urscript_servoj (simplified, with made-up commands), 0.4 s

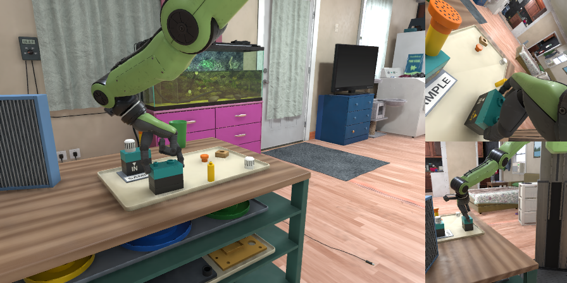R joints 41 33 22 -100 114, 384 -519 66, -13 24 -96, -85 -52 -2, 50, tips 13 4 124, 15 93 126, 6 45 63, -10 43 56. Torso joints 766. Base. Camera 236 124 302, 4 -97 -26, -100 -3 -1
servoj([0.7112, 0.5680, 0.3889, -1.7371, 1.9841])
rq_move(123)
set_thumb([0.013, 0.004, 0.124])
set_index([0.015, 0.093, 0.126])
set_middle([0.006, 0.045, 0.063])
set_ring([-0.010, 0.043, 0.056])
set_torso([0.766])
set_base([0.000, 0.000, 0.0000])

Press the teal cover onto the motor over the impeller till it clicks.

servoj([0.6091, 0.5863, 0.6695, -1.9213, 1.9195])
rq_move(82)
set_thumb([0.014, -0.008, 0.124])
set_index([0.015, 0.103, 0.125])
set_middle([0.006, 0.043, 0.069])
set_ring([-0.010, 0.042, 0.060])
set_base([0.000, 0.000, 0.0002])
